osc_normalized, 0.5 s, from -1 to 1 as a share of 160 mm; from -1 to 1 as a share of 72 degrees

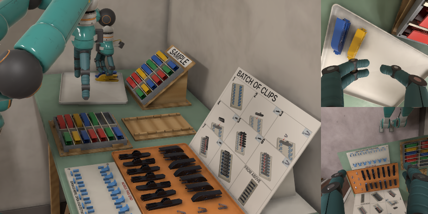R 382 -255 1112, 0 0 -100, 0 100 0, 126, tips 0 -75 146, 12 74 147, -12 74 147. L 516 506 857, -1 -1 -100, 35 -94 0, 21, tips 0 20 130, 12 -18 131, -12 -18 131. Base. Camera 313 -1398 1545, 21 89 -40, 98 -20 5

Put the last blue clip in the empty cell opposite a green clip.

[0.000, 0.000, 0.000, 0.000, 0.000, 0.000, -1.00, 0.000, 0.000, 0.000, 0.000, 0.000, 0.000, 0.000, 0.000, 0.000, 0.130, 0.591, -0.025, -0.006, -0.003, -0.276, 0.67, 0.000, 0.000, 0.000, 0.000, 0.000, 0.000, 0.000, 0.000, 0.000, 0.000, 0.000, 0.000]
